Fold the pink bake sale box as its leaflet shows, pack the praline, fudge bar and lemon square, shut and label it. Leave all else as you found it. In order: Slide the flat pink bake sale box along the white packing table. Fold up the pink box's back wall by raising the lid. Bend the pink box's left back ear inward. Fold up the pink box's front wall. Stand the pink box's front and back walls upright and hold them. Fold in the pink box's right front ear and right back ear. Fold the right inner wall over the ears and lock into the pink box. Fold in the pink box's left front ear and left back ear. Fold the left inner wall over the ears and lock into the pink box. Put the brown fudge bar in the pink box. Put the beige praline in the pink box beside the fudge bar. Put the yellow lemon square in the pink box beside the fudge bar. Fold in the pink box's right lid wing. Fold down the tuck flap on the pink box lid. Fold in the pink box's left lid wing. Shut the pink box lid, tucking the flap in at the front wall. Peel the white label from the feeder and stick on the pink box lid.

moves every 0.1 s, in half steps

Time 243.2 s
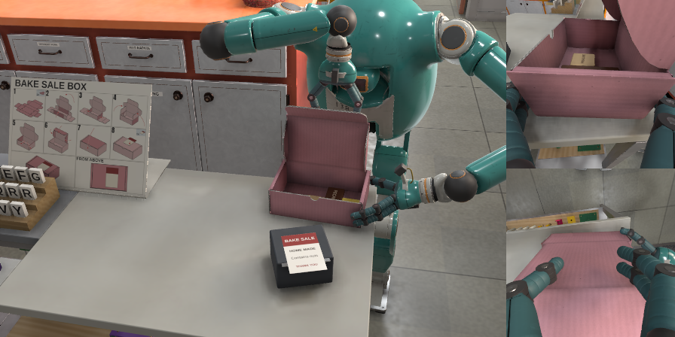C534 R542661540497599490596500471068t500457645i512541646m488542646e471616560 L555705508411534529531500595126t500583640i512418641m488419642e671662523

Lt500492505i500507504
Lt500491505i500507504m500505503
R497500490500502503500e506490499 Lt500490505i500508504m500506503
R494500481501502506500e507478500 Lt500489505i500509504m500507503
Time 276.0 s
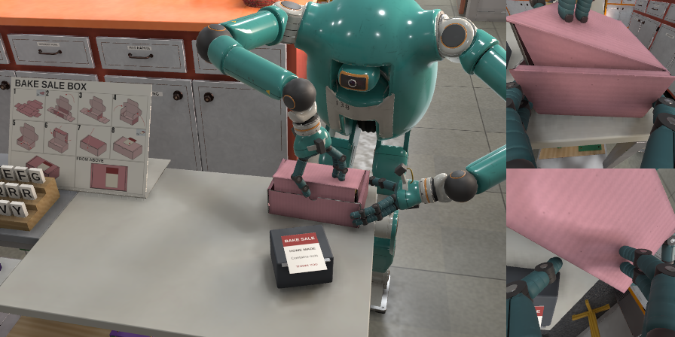C534 R530686502523597496587482546074t500454645i512544647m488546647e468619562 L555705508411534529531500595126t500582641i512419642m488422644e670662523

R496526485499506504500
R499528492500512503500
R502526494500514503500
R504520495502510501500
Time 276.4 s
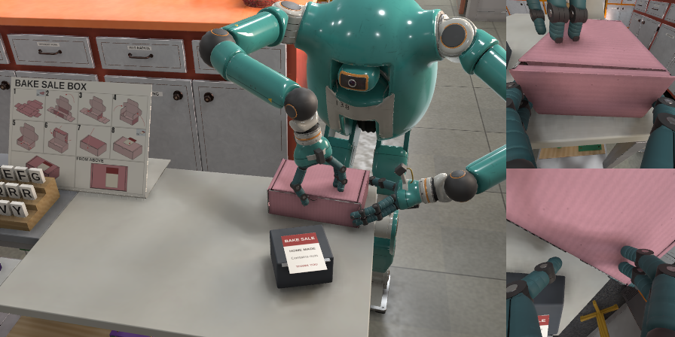C534 R530691500521598495590483539074t500454646i512546647m488544647e470621560 L555705508411534529531500595126t500582641i512419642m488421644e670662523

R502516497500506500500i500498500
R501508498499504502500
hold
hold
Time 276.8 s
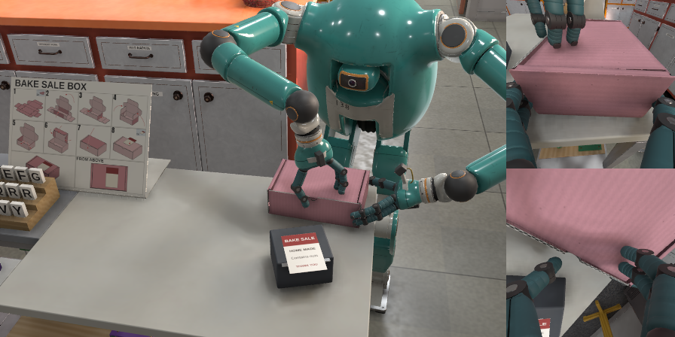C534 R531692500521598495591483538074t500454646i512545646m488544647e470622560 L555705508411534529531500595126t500582641i512419642m488421644e670662523

Ri500498501
Lt500489505i500504502m500513505
R498498499 Lt500496502i500501501m500504502
R498490499i500497501 Lt500501500i500499500m500499500
R500476497 Lt500502499i500498499m500498499
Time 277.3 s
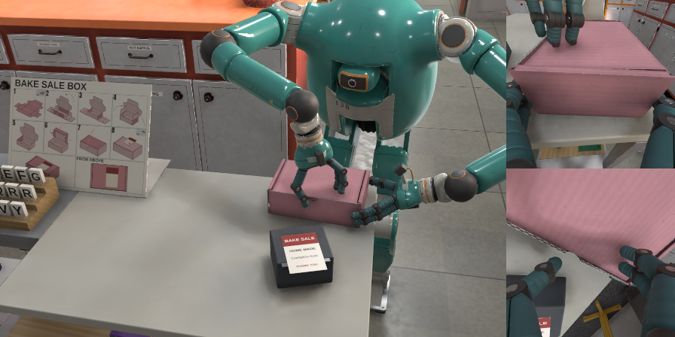C534 R530691500521598495591483537073t500454646i512544647m488544647e470622560 L555705508411534529531500595126t500583640i512417641m488420643e671662523

R500462497i500500499e500476503 L503498500500500497500t500503498i500498498m500498498
R498456496e500474503 L514494495499500494500t500503497i500496497m500497497
R498458496i500502500e500480503 L524486490497500490500t500510492i500490493m500488491
R500468497e500486503 L537478487494500484500t500508494i500492495m500489493
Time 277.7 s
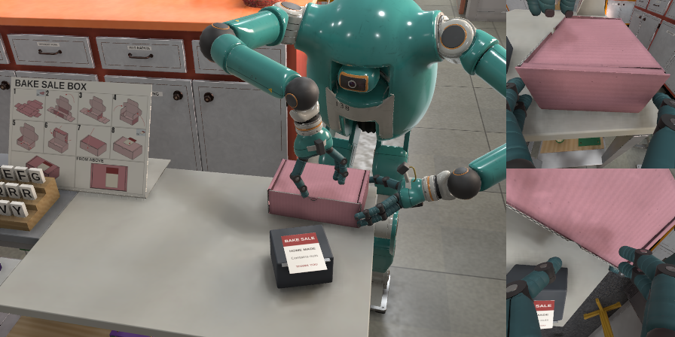C534 R530683499520598494591483537073t500454646i512544646m488544647e470617561 L557704507412538528531500595126t500588637i512413638m488415640e672658523

R501478498e502490501 L543476484494502481500i500495496
Re503492500 L538482488496502482500t500502499i500498498m500497498
L525488493497500488500
L512494497
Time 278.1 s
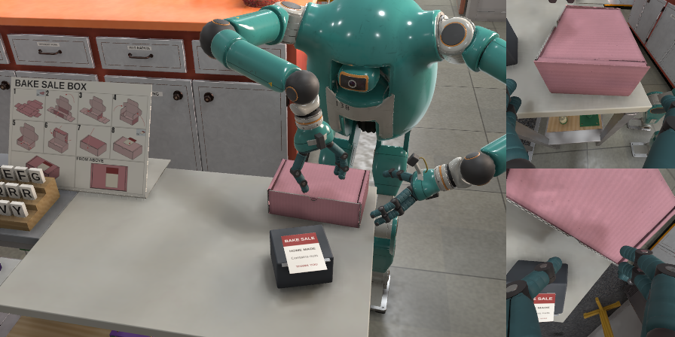C534 R530680499520598494591483537074t500454646i512545647m488544647e471615561 L565700505417549527531500595126t500594633i512407634m488408635e676648522

R500500500
hold
hold
R491496509501502498500 L505490496505496494500t500492507i500509507m500508506
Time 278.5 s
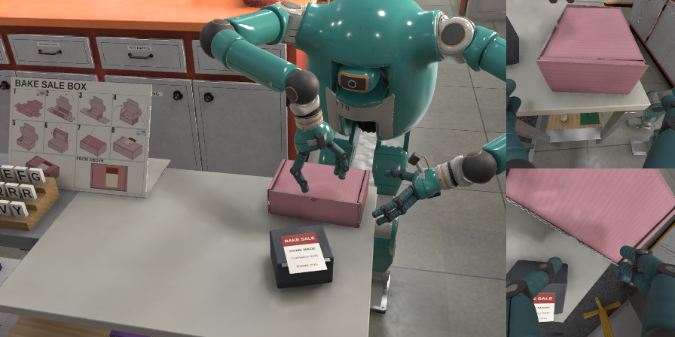C534 R530680499520598495591483537074t500454646i512545647m488544647e471615561 L566699504418550527531499595126t500594633i512407634m488408635e676647522

R483492520501504498500 L513478489509488487500t500488509i500513509m500512508
R467486535501508496500 L524462480516478477500t500486509i500513508m500512508
R458482548502512494500 L533450475524470470500t500485508i500513508m500513508
R450478555502514494500 L537440470527464465500t500488505i500511505m500511506
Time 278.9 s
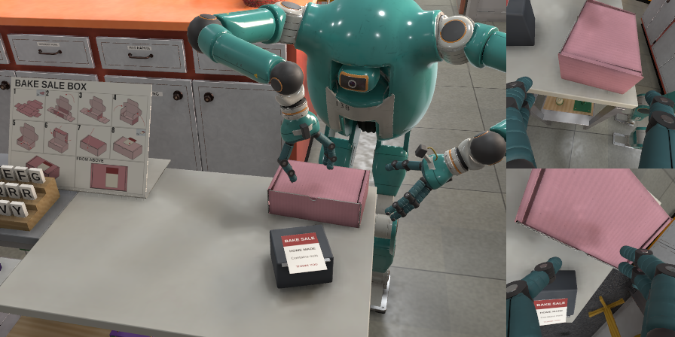C534 R524677506523597494593480532074t500454646i512545647m488544647e463614568 L570692500422559522516485598126t500579643i512421643m488420643e679636522

R450476560502514494500e443480565 L538436468528462464500i500511503m500512503
R447474560502514494500 L541434468530460462500t500495500i500511501m500512501
R447474560502514494500 L541436468530460462500t500497500i500512500m500512500
R447476560503514492500 L540436465530460462500t500496500i500512500m500512500
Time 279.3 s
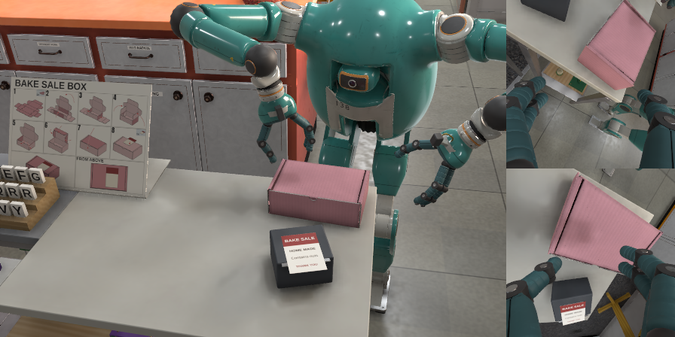C534 R511671520527596492595475521074t500454646i512545647m488544647e451610583 L580677492437576515476463590115t500570646i512438647m488438647e680622524

R447476560503514492500 L538436464530460462500t500490500i500512500m500512500
R447476560503514492500 L538436464530460462500t500490500i500512500m500512500
R447476560502514494500 L537436465531462463500t500491500i500512500m500512500
R452478557502512494500e477486580 L536440467530464465500t500492500i500512500m500512500e464472479
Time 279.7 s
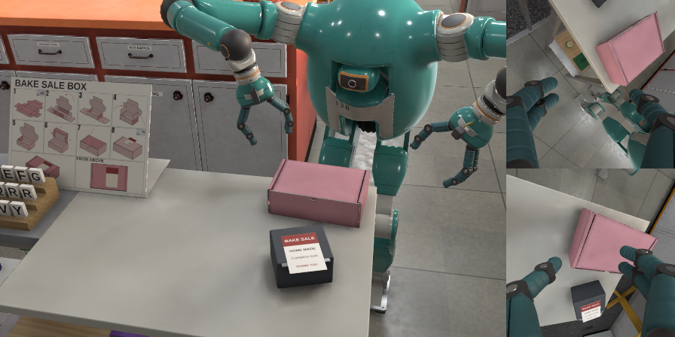C534 R500666533531595490595470510074t500454646i512545647m488544647e442609601 L589663485454587518442456568089t500558646i512452647m488452647e675616521

R455480552504510495500 L534446470526466467500t500492500i500512500m500512500
R465484542502508497500 L528456475520474472500t500491500i500512500m500512500
R477490525502506497500 L516472484513484482500t500490500i500512500m500512500
R489494512 L507488493506492492500t500490500i500511500m500511500
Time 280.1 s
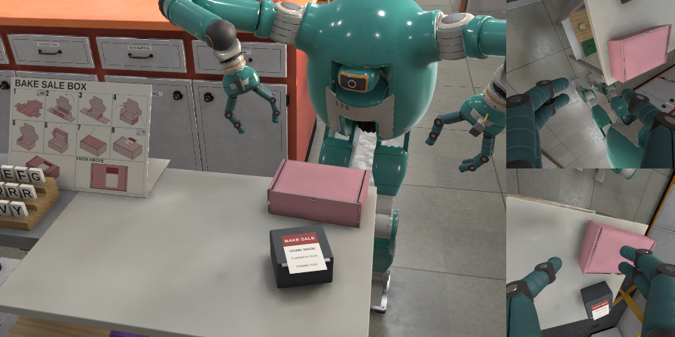C534 R493663540533594489594467504074t500454646i512545647m488544647e439607613 L594655480466591523425459551064t500547646i512466647m488466647e669612518

Lt500490500i500505500m500505500
Lt500490500i500504500m500504500
Lt500489500
Lt500496500i500501500m500501500
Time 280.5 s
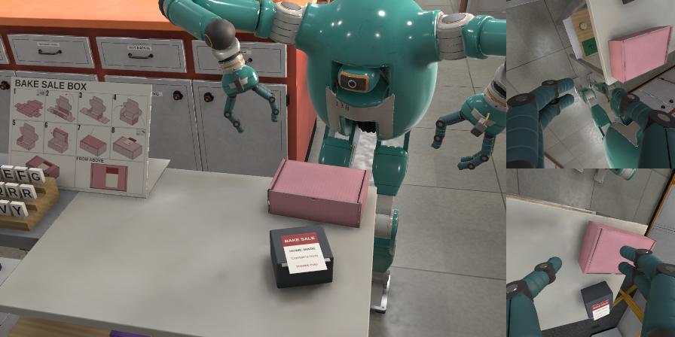C534 R493663540533594490594467504074t500454646i512545647m488544647e439607614 L594655480466591523424459551047t500535646i512471647m488471647e669612517

Lt500494499i500506499m500506499
Lt500495500i500501500m500501500
Lt500493498i500505499m500505499 B500502497
Lt500497500i500498500m500498500 B499505492
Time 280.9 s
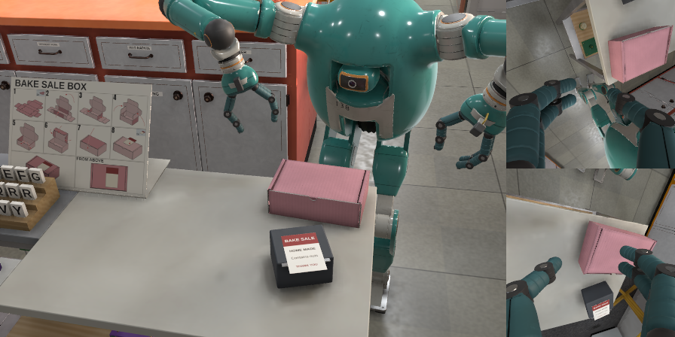C534 R493663541533594490594467504074t500454646i512545647m488544647e439607614 L594655480466591523424459551037t500529645i512475646m488475646e669612517

L501500498 B498508487
B498512483
B498515478
B498518473
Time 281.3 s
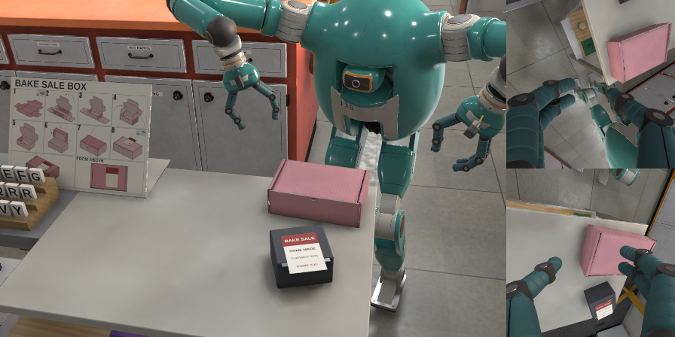C534 R493663544532594488595467500074t500454646i512545647m488544647e444607620 L592655479467591524427459555039t500529645i512472646m488472646e668612512

B497520468
B497523464
B496525461
B496528457
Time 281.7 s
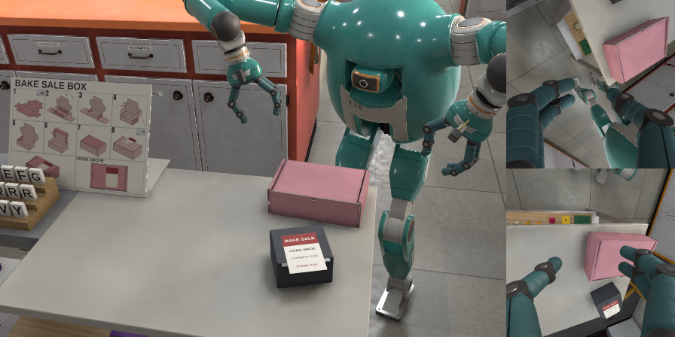C534 R495663552531594484594467488074t500454646i512545647m488544647e453607632 L585655475471591528434459563040t500529646i512472646m488472646e665612501

B496530454
B496533450
B496534448
B495536446
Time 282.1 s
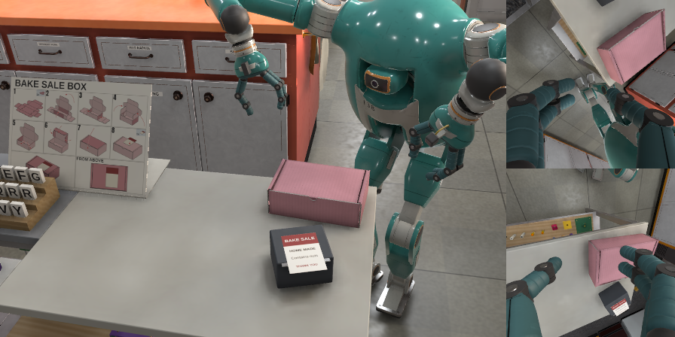C534 R499663561528594480591467474074t500454646i512545647m488544647e469607646 L576655472475591532444459572040t500529646i512472646m488472646e659612486

B495537444
B495538442
B496539440
B496540439
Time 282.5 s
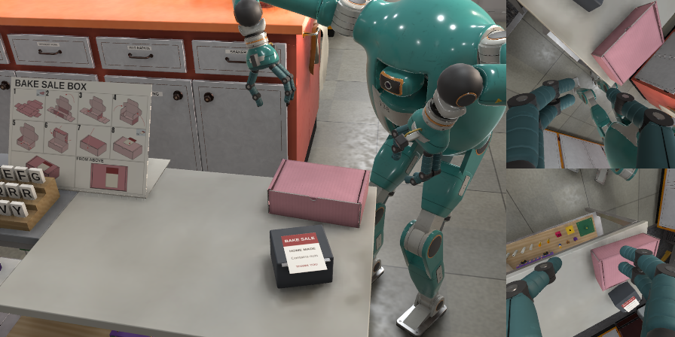C534 R504663571524594476586467460074t500454646i512545647m488544647e491607660 L567655470481591536456459580040t500529646i512472646m488472646e650612469

B495540439
B495540438
B495540439
B495539440
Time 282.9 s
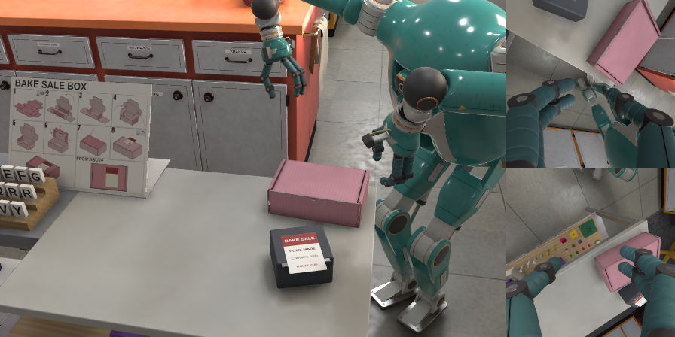C534 R512662580519594472577467445074t500454646i512545647m488544647e515607671 L555655470487591539472459587040t500529646i512472646m488472646e636612454

B496539441
B496538441
B495537444
B495535446
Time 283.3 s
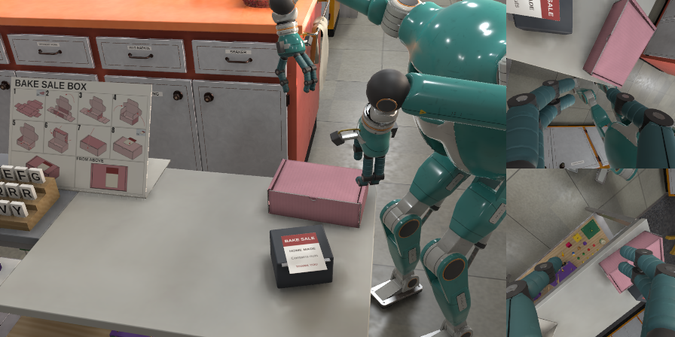C534 R521663588514594469566467433074t500454646i512545647m488544647e540607677 L544655472494591540487459590040t500529646i512472646m488472646e622612442

B496534448
B496532450
B496530455
B496528458
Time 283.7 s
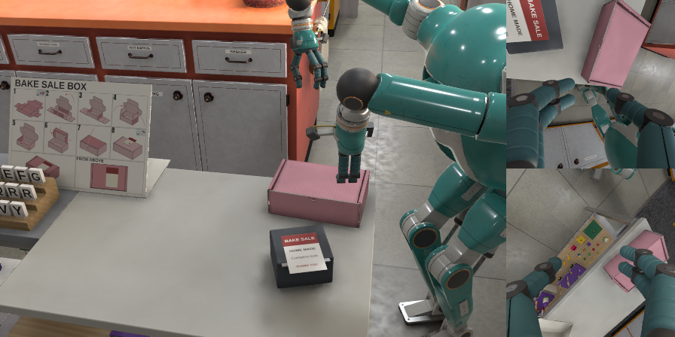C534 R531663593509594467555467423074t500454646i512545647m488544647e562607678 L535655475501591541502459591040t500529646i512472646m488472646e607612434

B497525461
B497523465
B497520470
B497517474
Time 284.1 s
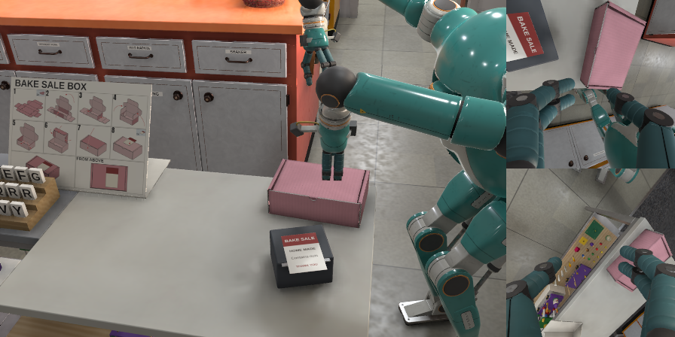C534 R537663596506594466546467418074t500454646i512545647m488544647e577607677 L529655478505591540511459591040t500529646i512472646m488472646e597612429

B498513479
B498511483
B499508488
B499505493
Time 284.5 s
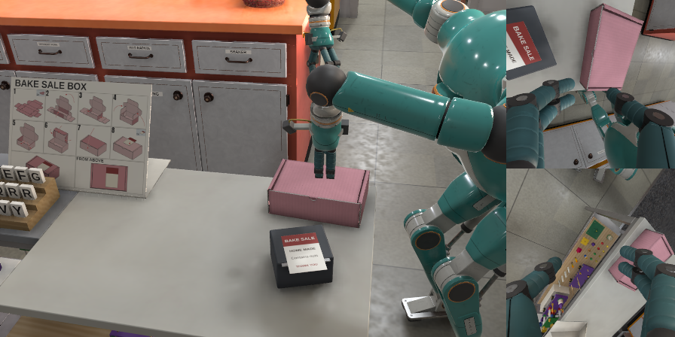C534 R540663597504594466543467416074t500454646i512545647m488544647e585607676 L527655479507591540516459590040t500529646i512472646m488472646e591612427

hold
hold
hold
hold
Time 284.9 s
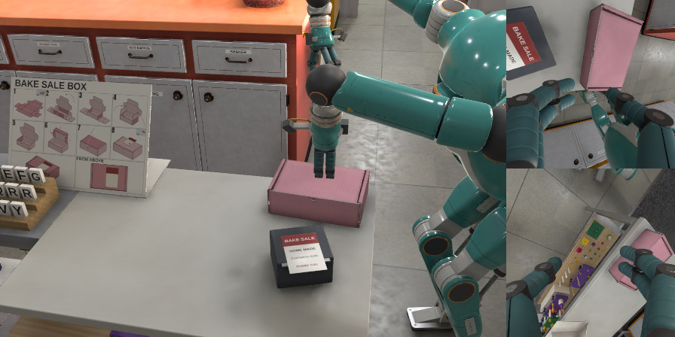C534 R540663597504594466543467416074t500454646i512545647m488544647e586607676 L527655479507591540516459590040t500529646i512472646m488472646e591612427

hold
L497508488500498500500
L491516471502494501500
L485530449503490500500
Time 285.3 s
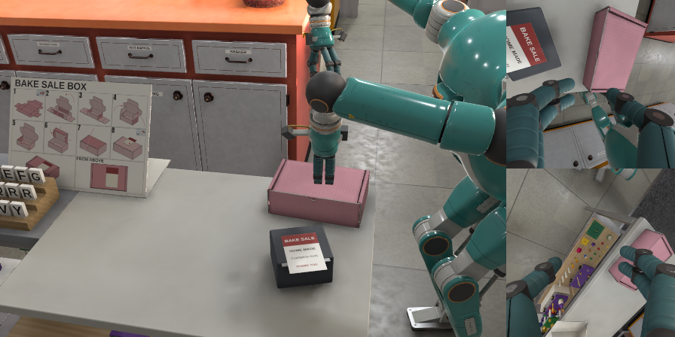C534 R540663597504594466543467416074t500454646i512545647m488544647e586607676 L526657477506591541514459590040t500529646i512472646m488472646e592612426

L477542432503488500500
L476548421504486501500
L475550418504484501500
L474552417504484501500
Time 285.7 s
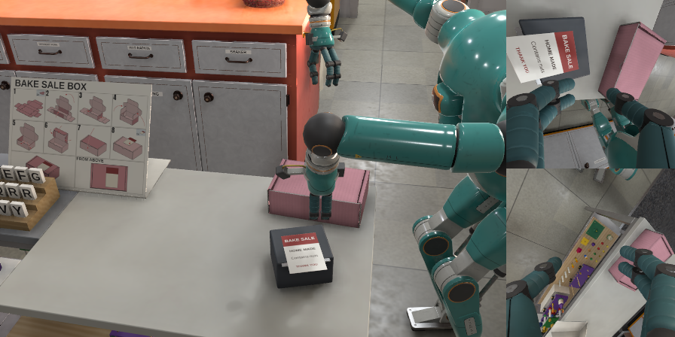C534 R540663597504594466543467416074t500454646i512545647m488544647e586607676 L520668458501590544503456590040t500529646i512472646m488472646e594616424

L472552416503484500500
L474548420503484500500
L477544426503486500500
L482534443503490500500e484516508
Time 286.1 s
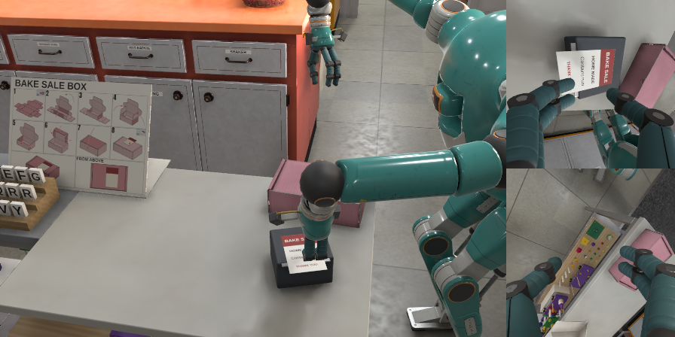C534 R540663597504594466543467416074t500454646i512545647m488544647e586607676 L516677443497589546494454588040t500529646i512472646m488472646e592622424

L487524463502492501500e488508506
L493510483
hold
hold
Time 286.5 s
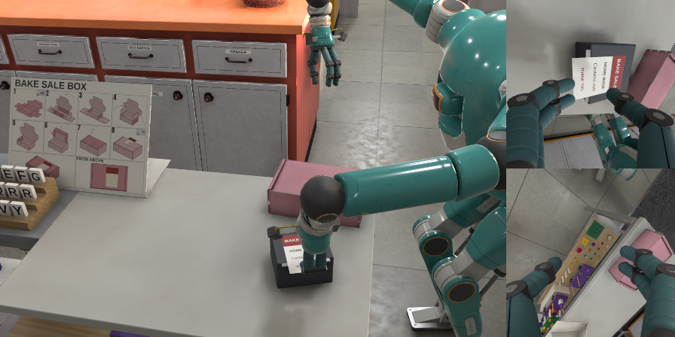C534 R540663597504594466543467416074t500454646i512545647m488544647e586607676 L514680438495588547491453588040t500529646i512472646m488472646e590623425

hold
L500508500
L500520500
L500534503
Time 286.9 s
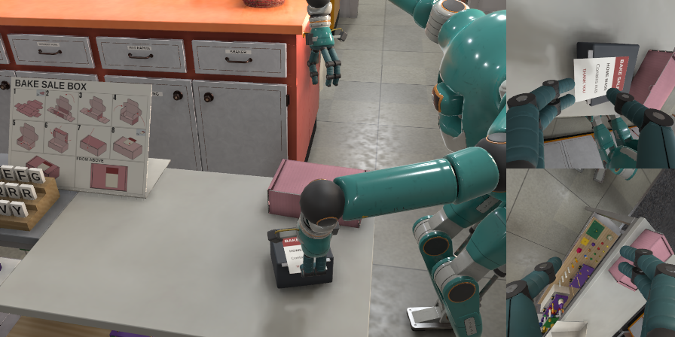C534 R540663597504594466543467416074t500454646i512545647m488544647e586607676 L514683438495588547491453588040t500529646i512472646m488472646e590624425

L500544503
L500544507
L501536513
L499522519
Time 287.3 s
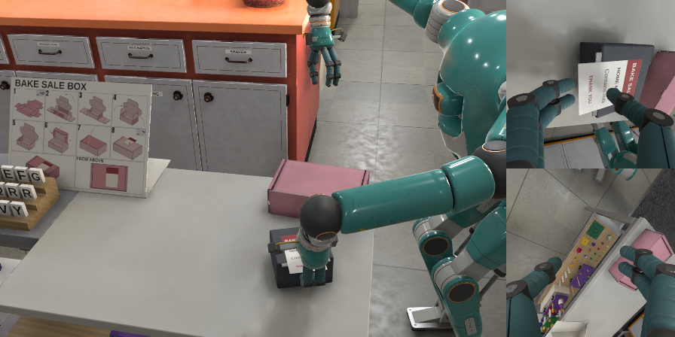C534 R540663597504594466543467416074t500454646i512545647m488544647e586607676 L514691440495588547491453588040t500529646i512472646m488472646e590627425

L499510522
L498500520
L498492516
L499486512
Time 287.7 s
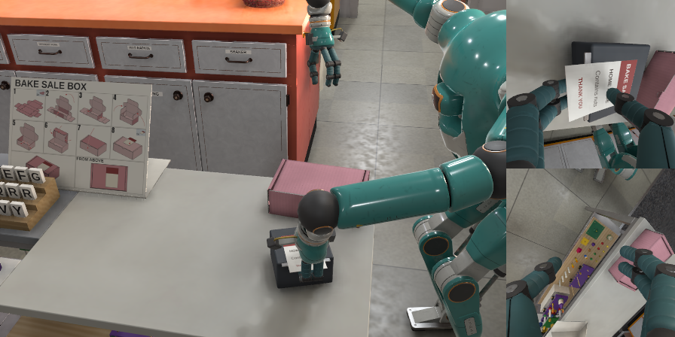C534 R540663597504594466543467416074t500454646i512545647m488544647e586607676 L514691444495588547492453588040t500529646i512472646m488472646e590627425

L500480507
L501478506
L499480504
L499484504
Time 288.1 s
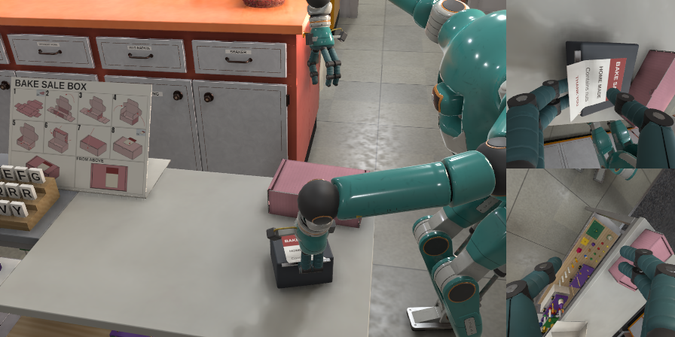C534 R540663597504594466543467416074t500454646i512545647m488544647e586607676 L514687445495588547492453588040t500529646i512472646m488472646e590626425

L499490504
hold
hold
L500500500
hold
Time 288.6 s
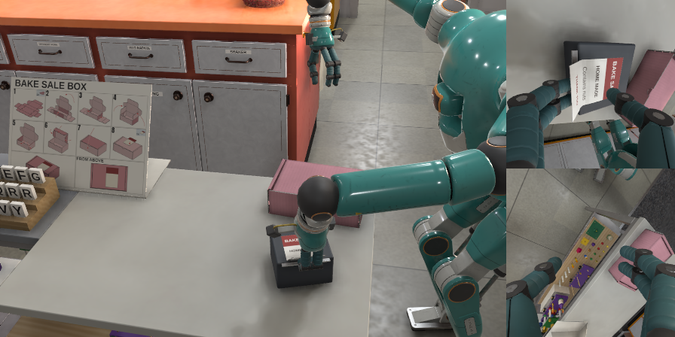C534 R540663597504594466543467416074t500454646i512545647m488544647e586607676 L514686446495588547491453588040t500529646i512472646m488472646e590625425

Lt500496500i500504500m500504500
L500502497t500495500
L501502496t500495500i500504500m500504500
L502502494t500495500i500504500m500504500
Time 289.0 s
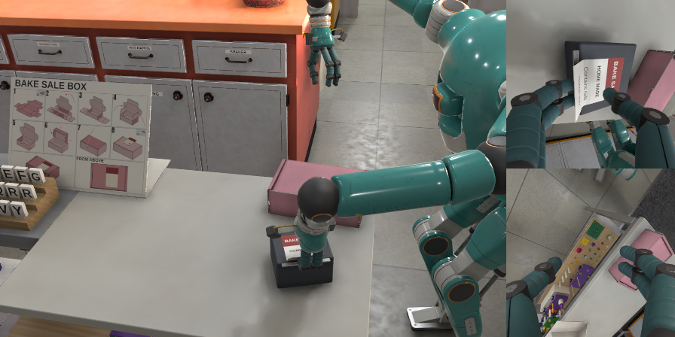C534 R540663597504594466543467416074t500454646i512545647m488544647e586607676 L514686445495588547492453588031t500524645i512476646m488476646e590625425

L502502494500498497500t500495500i500504500m500504500
L499504494t500495500i500504500m500504500
L498504496500500500500t500495500i500504500m500504500
L501502496t500495500i500504500m500504500
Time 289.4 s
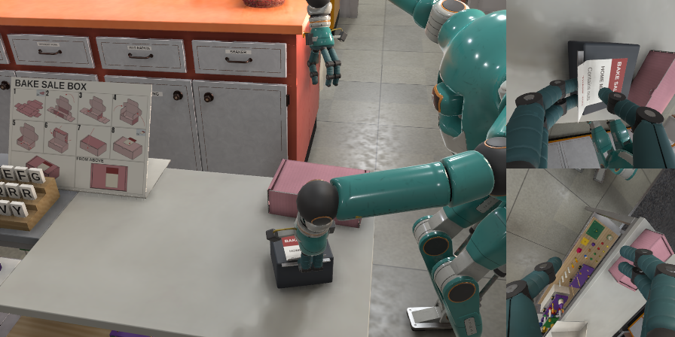C534 R540663597504594466543467416074t500454646i512545647m488544647e586607676 L514687444496588547491453588020t500518645i512481646m488481646e590626425

L502502494t500495500i500504500m500504500
L502502494t500495500i500504500m500504500
L501502496t500495500i500504500m500504500
L501502496t500495500i500504500m500504500
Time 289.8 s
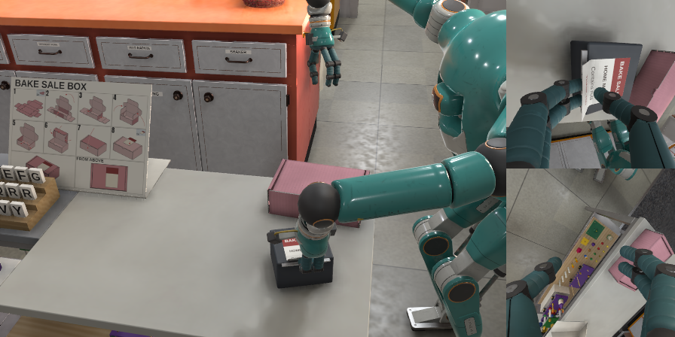C534 R540663597504594466543467416074t500454646i512545647m488544647e586607676 L514687443496588547491453588009t500512645i512485646m488485646e590626425

L499502494t500495500i500504500m500504500
L499502494t500495500i500504500m500504500
L501502496t500496500i500504500m500504500
L501502498t500497500i500504500m500504500
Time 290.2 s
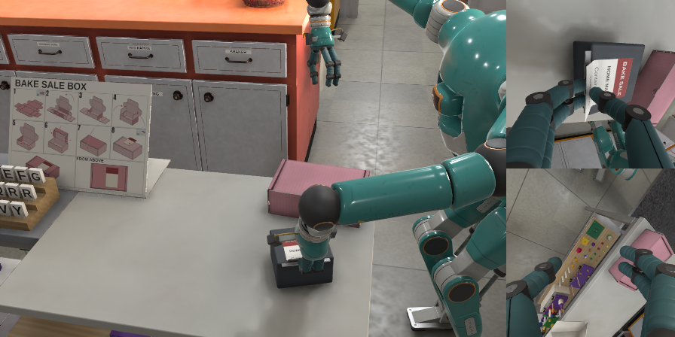C534 R540663597504594466543467416074t500454646i512545647m488544647e586607676 L514688442496588547491453588001t500507646i512489646m488489646e590626425

Li500504500m500504500
Lt500499500i500505500m500505500
Lt500497498i500501499m500501499
Lt500493496i500503498m500503498
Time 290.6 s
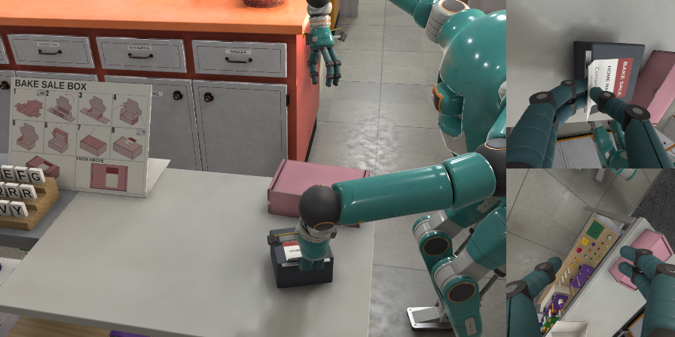C534 R540663597504594466543467416074t500454646i512545647m488544647e586607676 L514688442496588547491453588000t500506646i512491647m488491647e590626425

L500496503t500490495i500505497m500504497
L499488504m500505498
L500476507
L500468510t500493497e503482500
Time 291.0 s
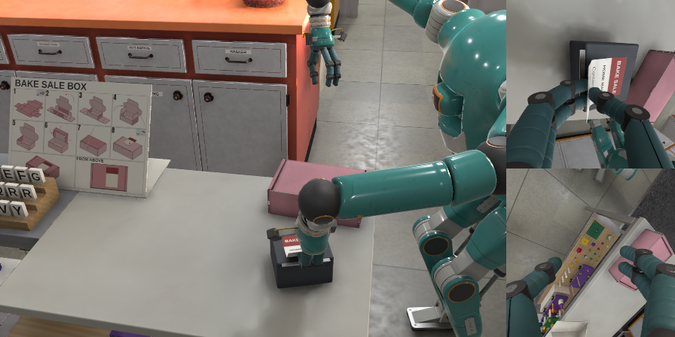C534 R540663597504594466543467416074t500454646i512545647m488544647e586607676 L514684443496588547491453588000t500505645i512491646m488491646e590625425

L498460513e502478501
L500458517e502478501
L498452523
L497446525
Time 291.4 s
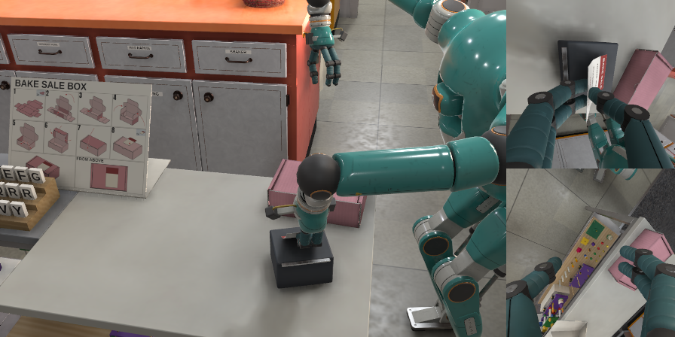C534 R540662597504594466543467416074t500454646i512545647m488544647e586607676 L513674447495588547491453588000t500505645i512491646m488491646e591621425

L499446529500500500500
L499440529
L506446539500504500500
L513458554500510500500
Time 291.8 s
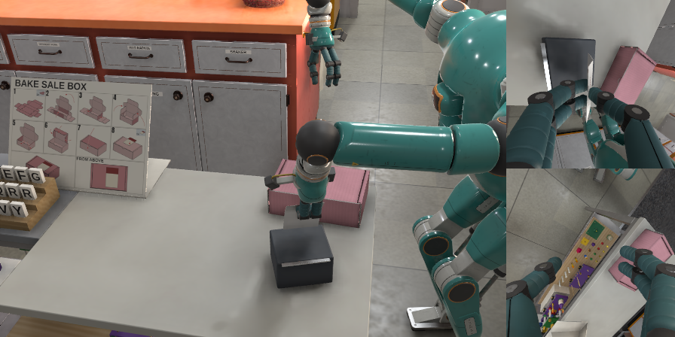C534 R540663597504594466543467416074t500454646i512545647m488544647e586607676 L514663455496588547492453588000t500505645i512491646m488491646e591617426

L522476575500514500500
L529492593500518500500
L531498601501520498500e495492506
L531500604501520498500
